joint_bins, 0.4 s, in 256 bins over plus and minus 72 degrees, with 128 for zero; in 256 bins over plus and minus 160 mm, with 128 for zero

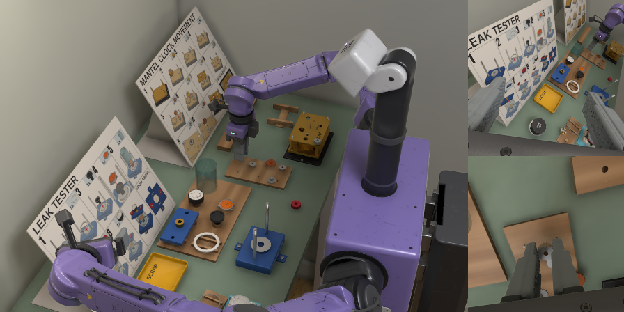R joints 107 85 58 105 61 89 2, 433 -451 51, 0 0 -100, -14 -99 0, 18. L joints 145 50 29 92 22 -66 124, 563 193 343, 19 -85 -50, -94 -31 16, 94. Torso joints 786. Base. Camera 51 1129 1461, 19 -73 -66, -97 -24 0

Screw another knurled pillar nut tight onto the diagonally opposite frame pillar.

132 128 125 128 128 129 47 1 128 128 128 128 128 128 128 255 128 128 128 128
